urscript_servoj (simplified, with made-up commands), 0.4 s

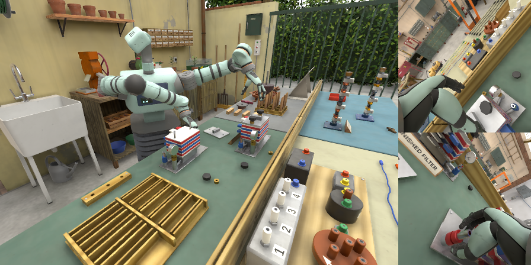R joints 118 2 -98 102 -151 94 -96, 357 163 58, 9 -12 -99, 94 35 4, 31, tips 13 17 104, 21 61 105, 5 61 105. L joints 89 98 -57 102 -132 109 -158, 497 433 292, -14 -6 -99, -84 -52 15, 81, tips 13 10 103, 18 -89 104, 3 -90 105. Torso joints 197. Base. Camera 1250 -106 537, -85 30 -44, 34 94 -3
right: servoj([2.0528, 0.0362, -1.7124, 1.7742, -2.6290, 1.6392, -1.6841])
right: rq_move(156)
right: set_thumb([0.013, 0.017, 0.104])
right: set_index([0.021, 0.061, 0.105])
right: set_middle([0.005, 0.061, 0.105])
left: servoj([1.5452, 1.7164, -0.9952, 1.7879, -2.2992, 1.9066, -2.7536])
left: rq_move(0)
left: set_thumb([0.013, 0.010, 0.103])
left: set_index([0.018, -0.089, 0.104])
left: set_middle([0.003, -0.090, 0.105])
set_torso([0.197])
set_base([0.000, 0.000, 0.0000])

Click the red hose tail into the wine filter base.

right: servoj([2.0681, 0.0467, -1.6990, 1.7816, -2.6143, 1.6432, -1.6935])
right: set_index([0.021, 0.062, 0.105])
set_base([0.000, 0.000, 0.0003])
